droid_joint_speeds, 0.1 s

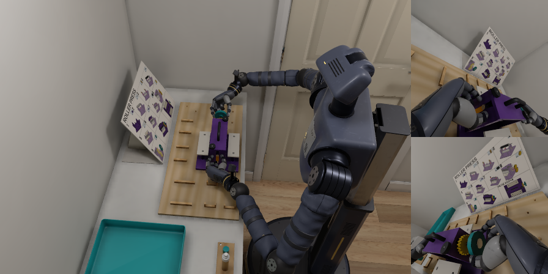R joints 9 57 -17 78 132 -60 -6, 488 -326 915, -17 93 -31, 98 12 -17, 33, tips 13 14 124, 14 77 125, 6 45 62, -10 43 56, -22 42 50. L joints 16 30 -56 109 -3 -19 125, 458 -67 913, 8 -98 -17, -98 -11 17, 14, tips 15 -27 125, 15 -68 126, 6 -44 75, -10 -40 66, -21 -39 59. Torso joints 734. Base. Camera 293 947 2147, 14 -67 -73, -98 -20 0

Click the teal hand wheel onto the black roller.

[0.03, 0.00, 0.01, -0.08, 0.01, -0.07, -0.03, 0.82, 0.000, 0.000, 0.000, 0.000, 0.000, 0.000, 0.000, 0.000, 0.000, 0.000, 0.000, 0.000, 0.000, 0.000, 0.000, 0.00, -0.01, 0.00, 0.00, 0.00, -0.01, 0.00, 0.84, 0.000, 0.000, 0.000, 0.000, 0.000, 0.000, 0.000, 0.000, 0.000, 0.000, 0.000, 0.000, 0.000, 0.000, 0.000, 0.000, 0.000, 0.000, 0.00]
